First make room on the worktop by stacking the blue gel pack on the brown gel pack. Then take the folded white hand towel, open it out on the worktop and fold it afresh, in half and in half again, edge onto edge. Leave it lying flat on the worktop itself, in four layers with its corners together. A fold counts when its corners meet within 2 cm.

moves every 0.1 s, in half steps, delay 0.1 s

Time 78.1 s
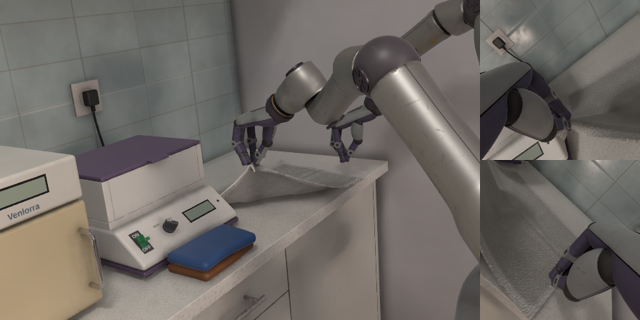C516 R559608602489599505412488545000t516548635i523555638m505554637r488556634 L498587554480596518572527436000t516459637i523445638m505444638r488447633

Rt502508497i499493497m500498499
Rt501503498i500496498m500500499
R501506494500500498500t500498499i500500499m500503500r500503500
R502510488500498498500t500490500i501512502m500507499r499508500
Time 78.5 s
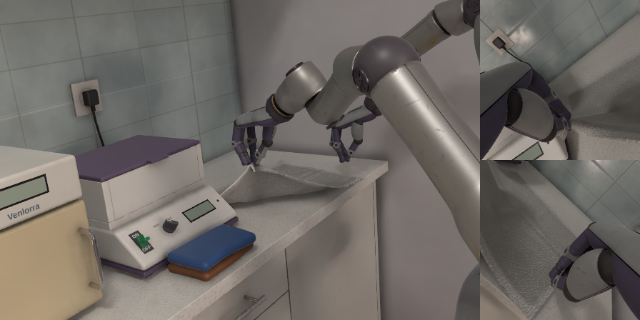C516 R560608602489599505412488545000t516546635i523557638m505555637r488557634 L498587554480596518572527436000t516459637i523445638m506444638r488447633

R504512485500498498500t500484501i501516501m500513501r499513500
R504514485499498496500t500485502i501515501m500513501r499508499
R504514483497498496500i501507499m500510501r499508500
R504514483497496496500t500497501i500501499
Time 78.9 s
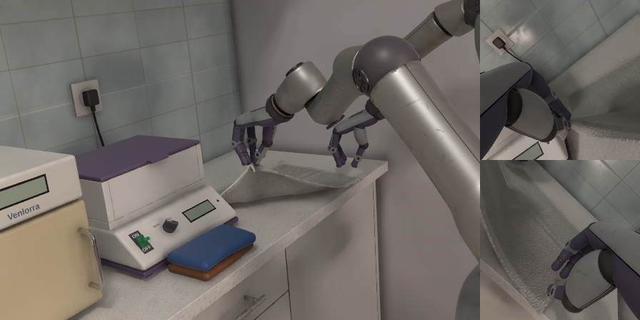C516 R560611599491600504411490544023t516531636i524573639m505569638r487568633 L498587554480596518572527436000t516459637i523445638m505444638r488447633

R504518483
R504522485499498496500
R504524489t500501500
R501528492
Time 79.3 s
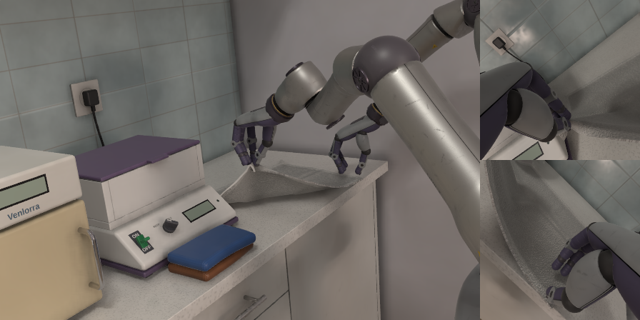C516 R561615595494600503410493543026t516530636i524573638m505572638r486572634 L498587554480596518572527436000t516459637i523445638m506444638r488447633

R500524498t501501501i500499500
R500518500
Rt500501500
R500504500
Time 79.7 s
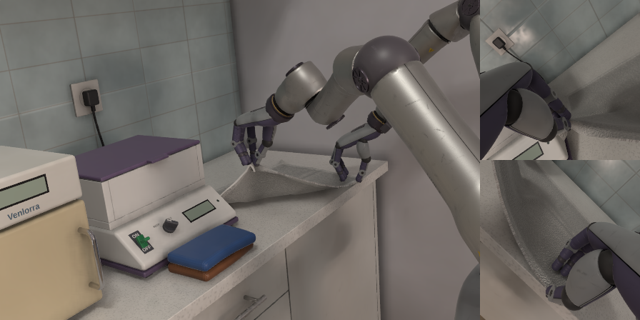C516 R561619595494600503410493543025t517531637i524572638m505572638r486572634 L498587554480596518572527436000t516459637i523445638m506444638r488447633

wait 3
Rt500504500i499494500m500494500r500495500
hold
Rt500505500i499494500m500494500r500494500
Rt500501500i499494500m500494500r500494500
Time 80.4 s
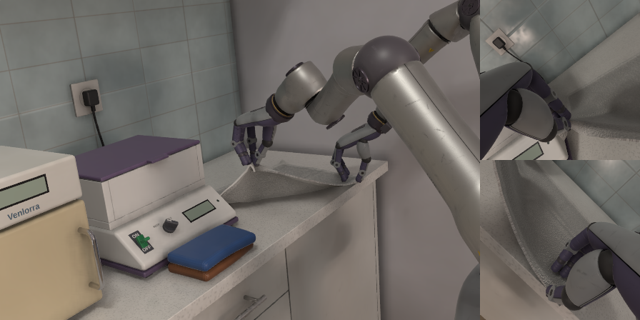C516 R562619595494600503410493543020t517531637i524568638m506568638r487569634 L498587554480596518572527436000t516459637i523445638m505444638r488447633

Ri499494500m500494500r500495500
Ri499493500m500494500r500494500
Ri499493500m500494500r500494500
Ri499493499m500494500r500494500
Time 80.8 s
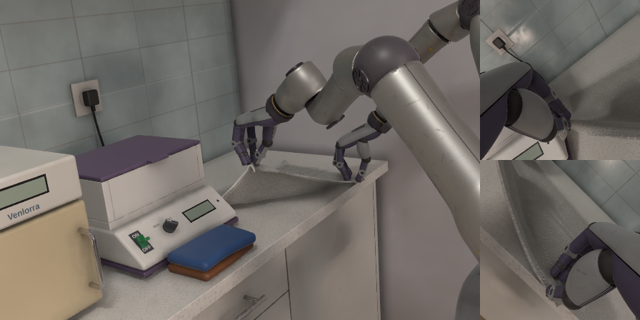C516 R562619595494600503410493543013t517531637i523561639m506561638r487562634 L498587554480596518572527436000t516459637i523445638m506444638r488447633

Ri499493498m500494499r501494500
Rt500504499i500497499m500499499r500495500
Rt501514496i499493497m500497498
Rt502525492i499488495m500495497
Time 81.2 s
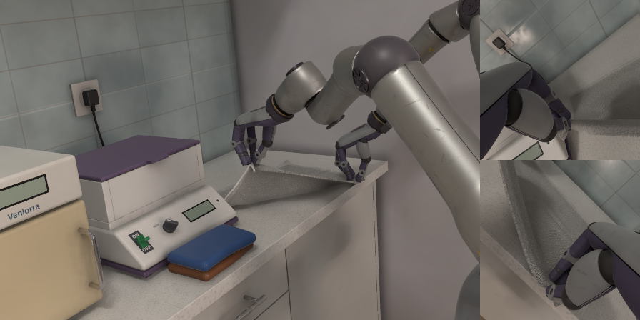C516 R562619595494600503410493543006t517531637i523553637m506555638r488554634 L498587554480596518572527436000t516459637i523445638m505444638r488447633

Rt503531489i499484493m500492496
Rt503529489
R498496502t503529488i499482491m500493497
R499486506t503530488
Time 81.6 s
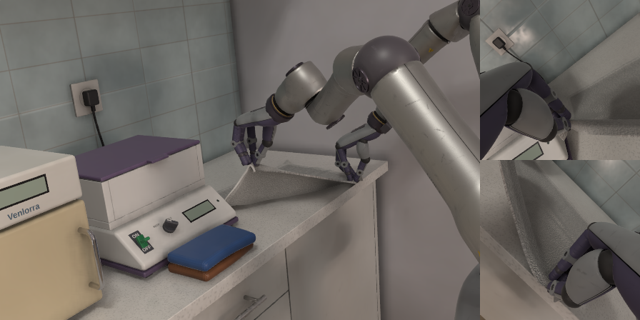C516 R561619595494600503410493543000t517537636i523553637m506552636r488553634 L498587554480596518572527436000t516459637i523445638m506444638r488447633

R498472510m500493497
R496458515
R494456517
R496464515m500492496
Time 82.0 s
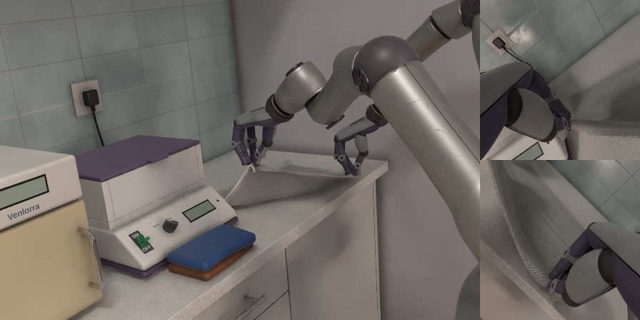C516 R561614597494600503410493543000t517538636i523554638m506552637r488553634 L498587554480596518572527436000t516459637i523445638m505444638r488447633

R499476508
R499488504
hold
R500500500
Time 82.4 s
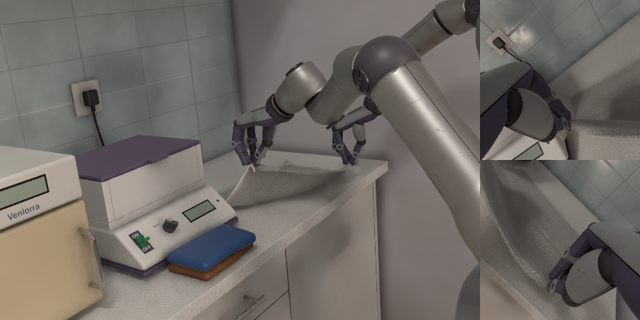C516 R560608599494600503410493543000t517538636i523554638m505552637r488553634 L498587554480596518572527436000t516459637i523445638m506444638r488447633

hold
hold
R498484510500502502500
R493466523 L502498498
R488444540503504504500 L505496495
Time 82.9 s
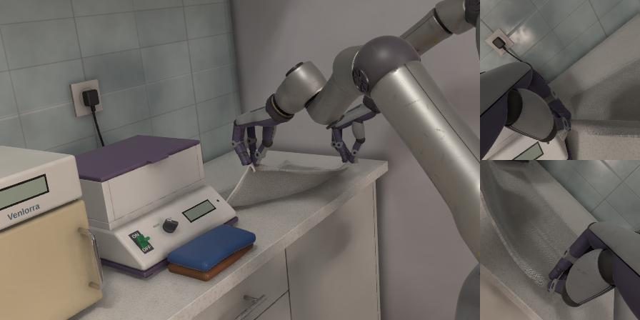C516 R560606601493600503410492543000t517538636i523554638m505552637r488553634 L498587554480596518572527436000t516459637i523445638m506444638r488447633

R481432551503504506500 L505494495
R472432559503504506500 L503494495
R464444560503502506500 L504496497500502500500
R467456551 L504498497
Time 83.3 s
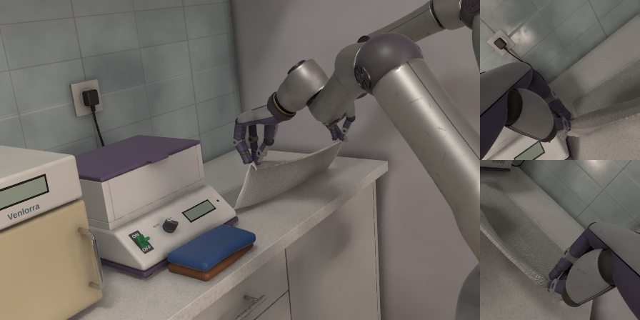C516 R555592612490599505412488545000t517538636i523554638m505552637r488553634 L499586553480596518571527436000t516459637i523445638m505444638r488447633

R477470536503500504500 L502500498
R487484518
R495496507
hold
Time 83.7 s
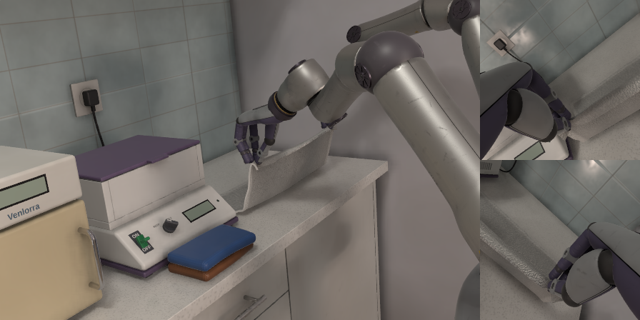C516 R550587618488599506412486545000t517538636i523554638m506552637r488553634 L500586552480596518571527435000t516459637i523445638m505444638r488447633

hold
hold
hold
hold
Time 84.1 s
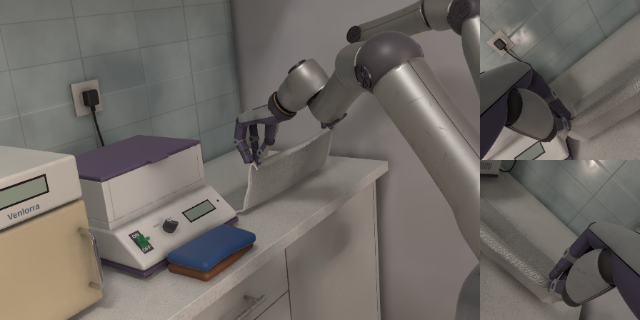C516 R550587619487599507412486545000t517538636i523554638m505552637r488553634 L500586552480596518571527435000t516459637i523445638m506444638r488447633

hold
hold
hold
R491504507 L489504508502500502500
R480508517500498502500 L476508518503500504500
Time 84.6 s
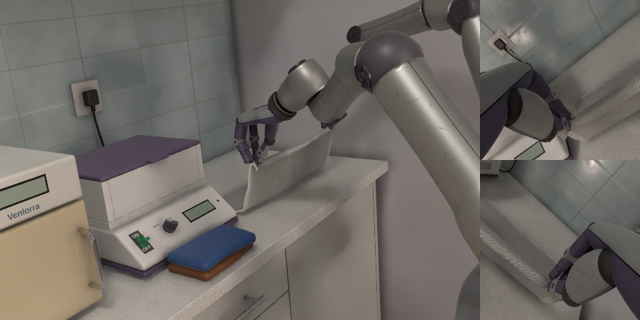C516 R550587619487599507412486545000t517538636i523554638m505552637r488553634 L499586552480596519571528435000t516459637i523445638m505444638r488447633

R463518534 L456518533503500504500
R450524546503498504500 L442524547505502505500t504469486
R441534551503496504500 L431536553507502507500
R441540551503496506500 L433540552509502509500
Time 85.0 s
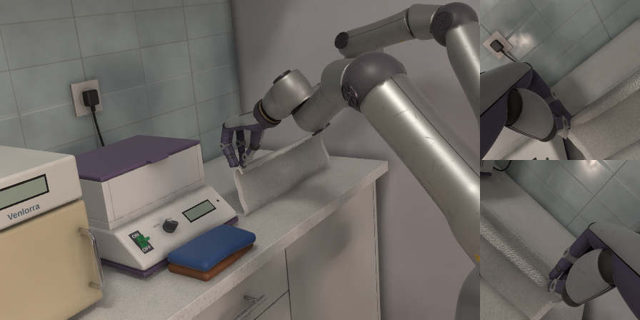C516 R541591626485599507411484543000t517538636i523554638m505552637r488553634 L489590561477595521569532435000t516457637i522449637m505443638r488447633

R445552549503498506500 L438552546509504509500
R450560544503500506500 L446560542507504509500
R461560534503500504500 L456560533507504507500
R470556527 L466556527
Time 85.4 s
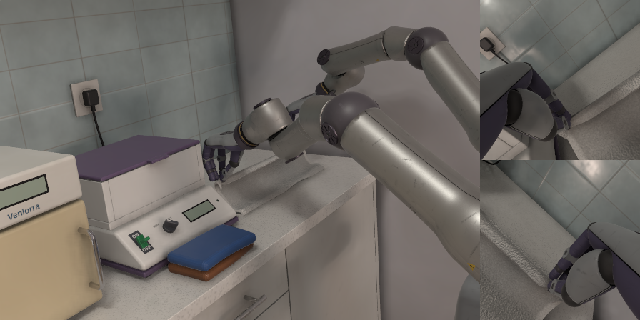C516 R529603636482598508411480542000t517538636i523554638m506552637r488553634 L477601570472592527566539436000t516457637i522449637m506443638r488447633

R476546518 L472548518
R484542515 L482542515502502502500
R491528509 L487528508
R493520507500500502500 L491522505
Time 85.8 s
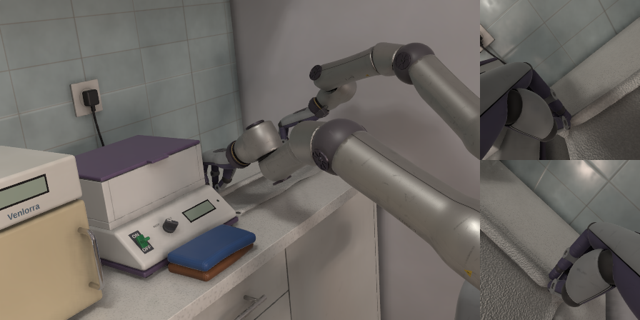C516 R525613640482598509411480542000t517538636i523554638m506552637r488553634 L471611574471591529564541435000t516457637i522449637m506443638r488447633

hold
R498504500
L500500500
hold
hold
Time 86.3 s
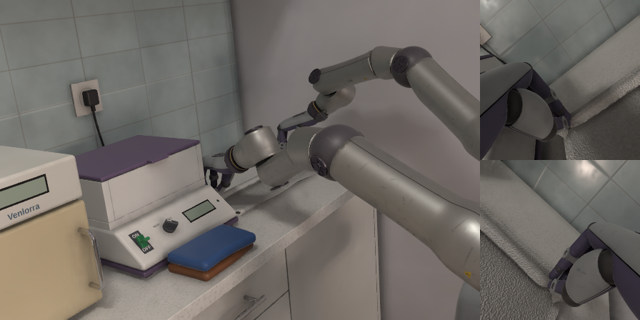C516 R524615641481598509412479542000t517538636i523554638m506552637r488553634 L471613575471591529564541435000t516457637i522449637m506443638r488447633

R496500503
R491500505
R487500508
R487500508
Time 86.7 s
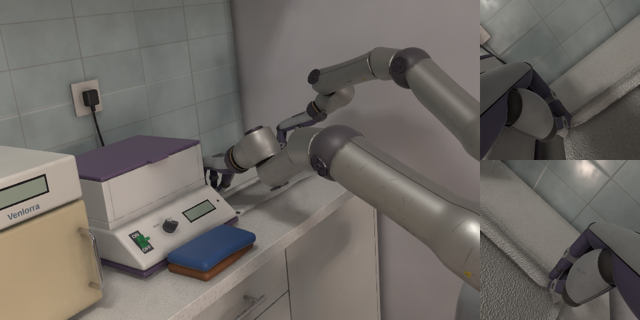C516 R523615641481598509412479542000t517538636i523554638m505552637r488553634 L471613575471591529564541435000t516457637i522449637m506443638r488447633

R493502505
hold
hold
hold
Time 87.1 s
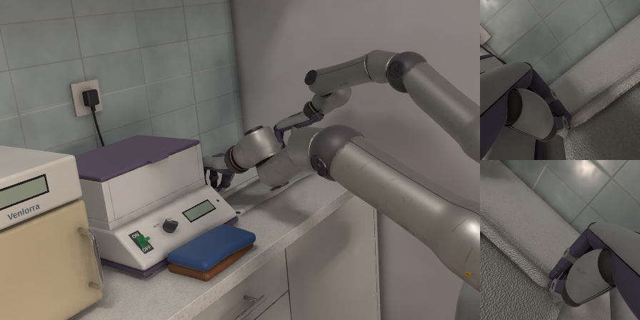C516 R521615642481598509412479542000t517538636i523554638m505552637r488553634 L471613575471591529564541435000t516457637i522449637m505443638r488447633

Rt502525490i499484493m500495497r500502500 Lt504473488i499512494m500508495r500499501
Rt500512496i500498498m500506500r499510501 Lt502489496i500499499m500499498r499491501
Rt499496500i501513501m500514501r499516501 Lt501508500i501485501m500489499r499486501
Rt499490501i502517501m500518501r498518501 Lt500515501i502482501m500490499r499484500
Rt499486501i502518499m500515499r499509499 Lt500516501i502484500m500487500
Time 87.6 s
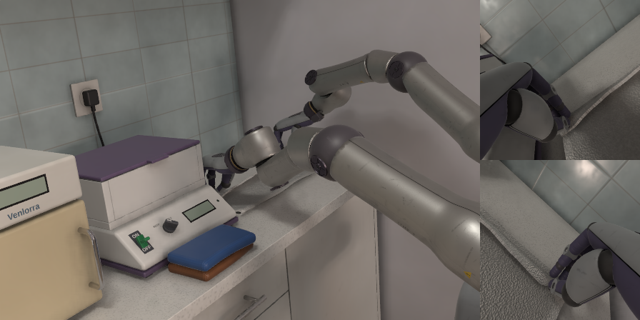C516 R521615642481598509412479542007t517539636i523562638m506562638r487566635 L471613575471591529564541435004t517458636i523439638m506436637r487436634

Rt500491501i501510499m500511500r499507499 Lt500508500m500493500r499493499
Rt500497500i500503499m500505500 Li500497500
Rm500502501
R500492500t500501500 L502494500
